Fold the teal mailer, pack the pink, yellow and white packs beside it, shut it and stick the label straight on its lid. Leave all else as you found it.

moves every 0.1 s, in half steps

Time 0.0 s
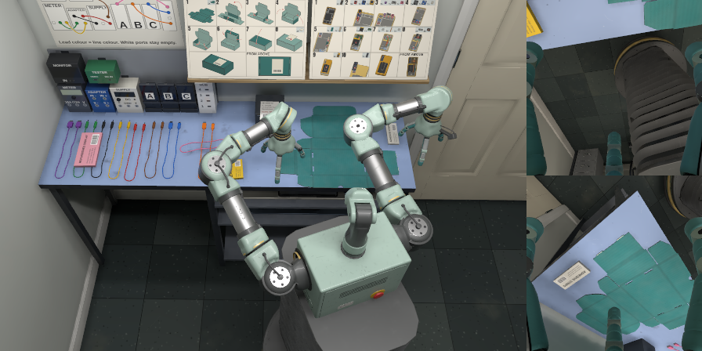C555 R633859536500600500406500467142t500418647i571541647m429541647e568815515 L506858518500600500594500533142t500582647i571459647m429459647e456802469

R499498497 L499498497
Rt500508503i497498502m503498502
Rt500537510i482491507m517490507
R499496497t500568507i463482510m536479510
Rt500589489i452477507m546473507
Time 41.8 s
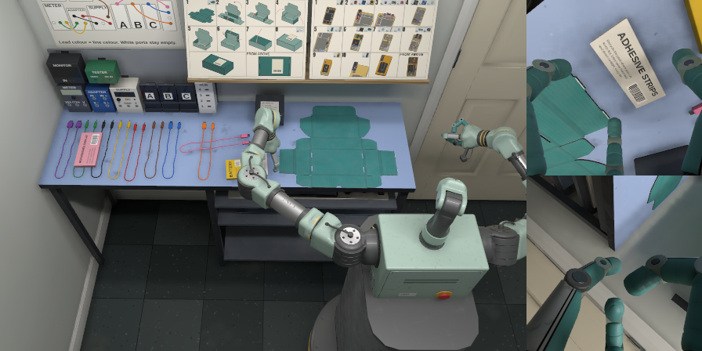C555 R666880565440557556462418543009t500500647i516510609m483510608e727862469 L495892546500600500400500500112t500574647i552468646m450471647e482830477

R476564591495472479500 L554472513501502519500t500507500
R475552580497480485500 L566490517500504525500t500505499i505498500m493496499
R478536570 L567496520500504525500t500500499
R482526563 L558504515499502522500t500497500
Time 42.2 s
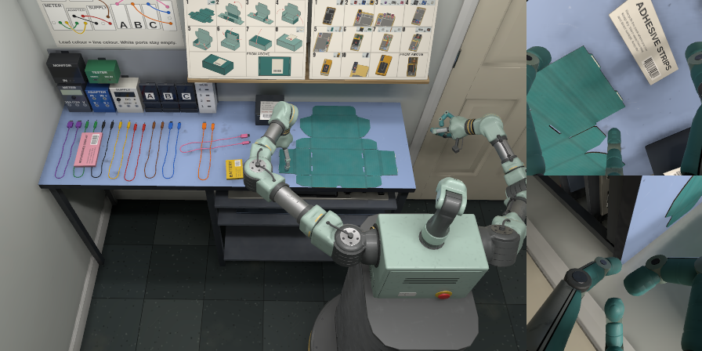C555 R661890581438564546449423539009t500500647i516510609m483510608e711862484 L505889550487599501401487502138t500582646i564462646m436463647e488827483

R483520561 L543510512500502516500t500494500
R483520561 L525512504500500509500t500495500
R480520558 L511506501500500504500
R486514538
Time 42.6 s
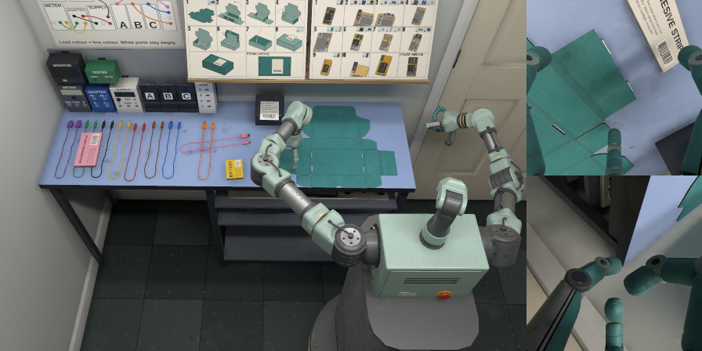C555 R658895592438564546449423539009t500500647i516510609m483510608e697859494 L510891551479598501402479503133t500575647i564463646m435463646e492828487

hold
hold
L502496496
hold
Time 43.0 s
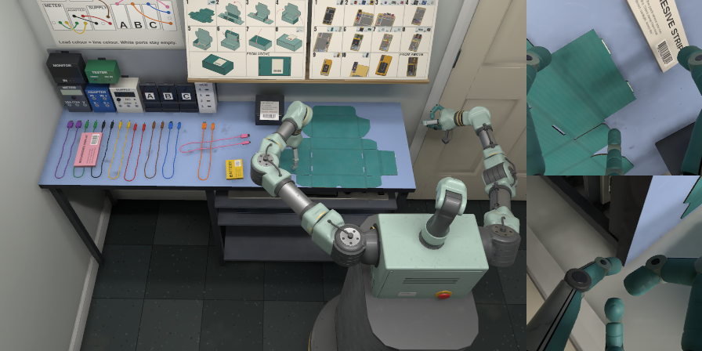C555 R657895595439564546449423539009t500500647i516510609m483510608e694858496 L510891551479598501402479503133t500575646i564463646m435463646e492828487

hold
hold
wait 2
R501496494
hold
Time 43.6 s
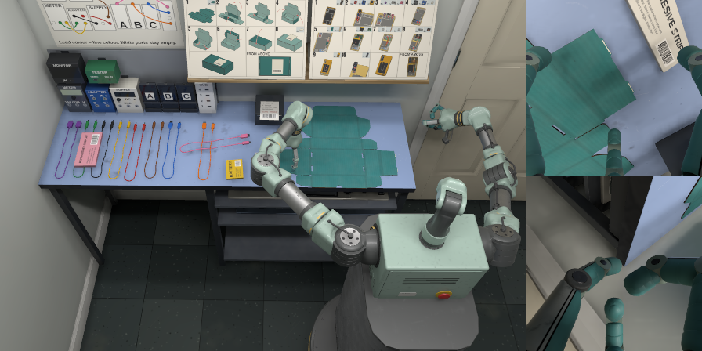C555 R657896595439564546449423539009t500500647i516510609m483510608e694858496 L510891552479598501402479503133t500575646i564463646m435463646e492828487

hold
hold
L499520497
L501538498
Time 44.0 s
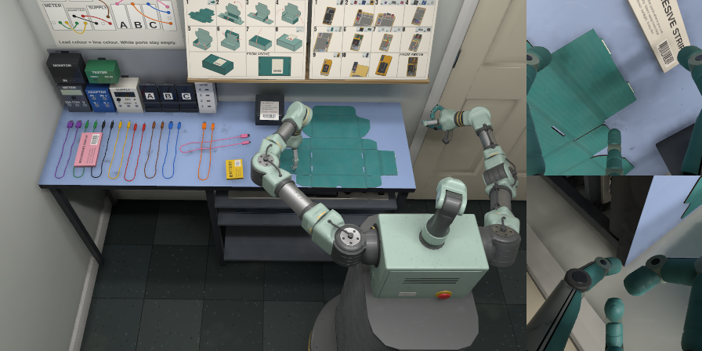C555 R657895594439564546449423539009t500500647i516510609m483510608e695858496 L510893552479598501402479503133t500575646i564463646m435463646e492828487

L501546498
L501534498
R500496496
L504504497
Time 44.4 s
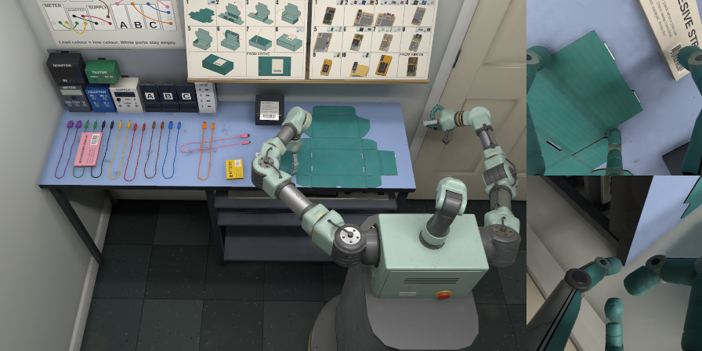C555 R657895594439564546449423539009t500500647i516510609m483510608e694858496 L510898552479598501402479503133t500575646i564463646m435463646e493832487

L516504495
R500498496 L532504495
L550504491500502500500m501498500
L564502491i499497501m502497501
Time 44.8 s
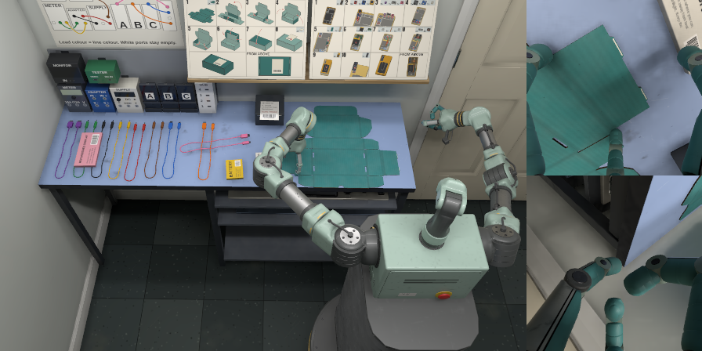C555 R657895594439564546449423539009t500500647i516510609m483510608e695858496 L516899551480598501402480503133t500575646i565465646m434465646e494832488

L578502490i499496501
L588502488
L595504488499502502500m502497500
L596504486i497497500m502497500
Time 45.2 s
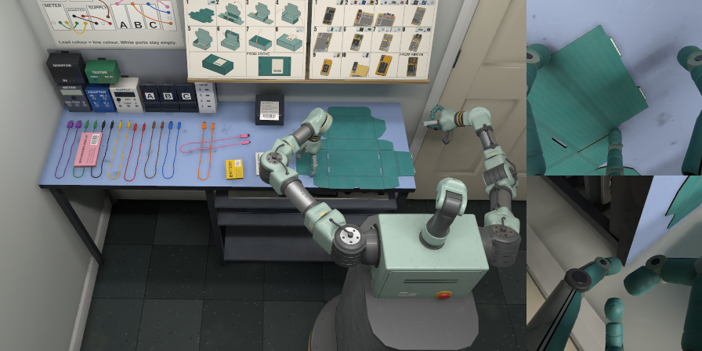C555 R657896594439564546449423539009t500500647i516510609m483510608e695858496 L531898550480598501402480503134t500575646i566463647m435464647e499833492

L594504485i497497500
L592504486i497497500
L587504486i497497500m503497500
L580504486
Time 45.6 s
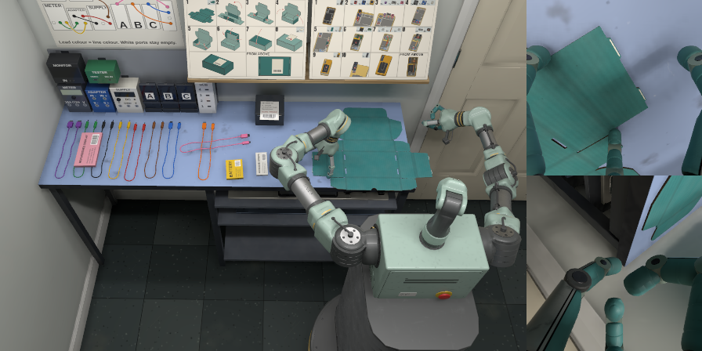C555 R657896594439564546449423539009t500500647i516510609m483510608e695858496 L547898548480598501402480503134t500575646i565462646m435463646e508833497

L568504487
L551500489
L529486493i497499501
L508470493500496500500m503498501
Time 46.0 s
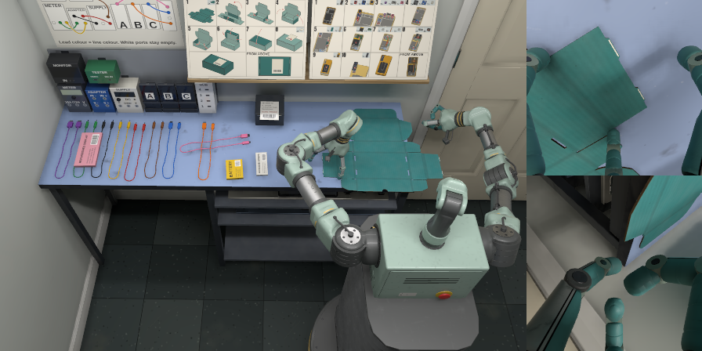C555 R657896594439564546449423539009t500500647i516510609m483510608e695858496 L555898547480598501402480504134t500575646i563461647m436461646e513834500

L503460481505480491500
L510460465509460480500i501502500m499501500
L530472439514434466500m498502500
L546480423516414457500
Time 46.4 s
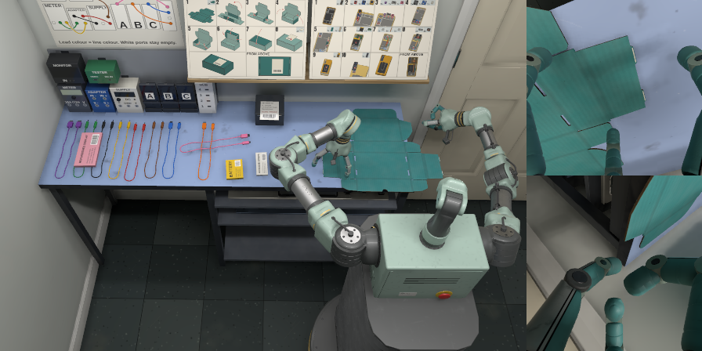C555 R657896594439564546449423539009t500500647i516510609m483510608e695858496 L559892540493600503403494475133t500575646i564462647m436462647e507834497

L560486414518404453500m499501500e452594454
L561486420518406453500i501500500
L545488445512434465500
L521492473505466482500
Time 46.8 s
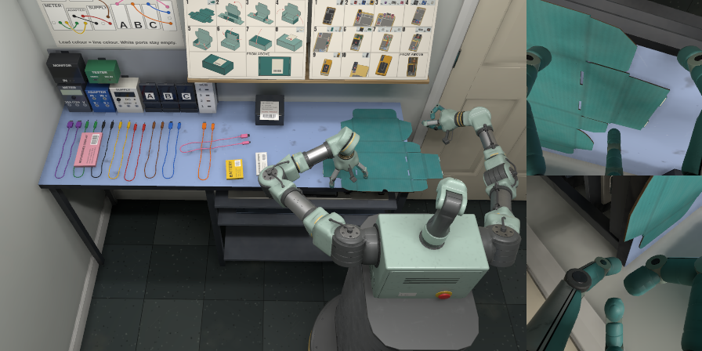C555 R657896594439564546449423539009t500500647i516510609m483510608e695858496 L569890528514598515429521432134t500575646i565462647m435462647e500850489

hold
hold
hold
hold
hold
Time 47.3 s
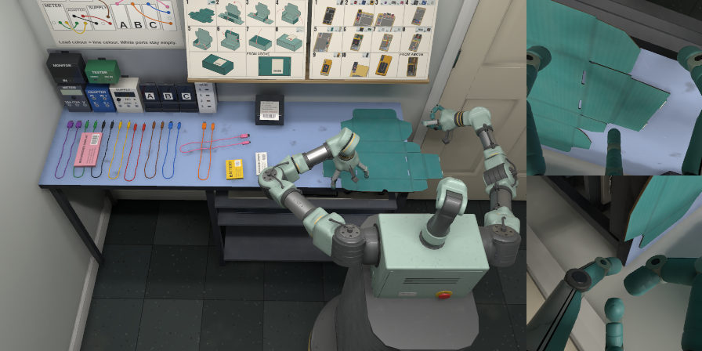C555 R657896594439564546449423539009t500500647i516510609m483510608e695858496 L569890528515598515431521431134t500575646i565462647m435462647e500851489

L501532498514496487500
L501564498527490476500
L497576496524490477500
R496498495 L496560498
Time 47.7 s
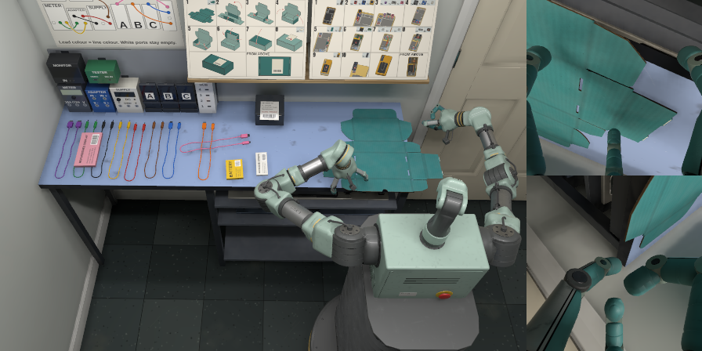C555 R657896594439564546449423539009t500500647i516510609m483510608e695858496 L570899528524594526437535431134t500575646i565462647m435462647e496862481

R490512490500502500500 L498544499
R479530484500504500500 L501534498
R472544480 L501520498
R469544481500504500500
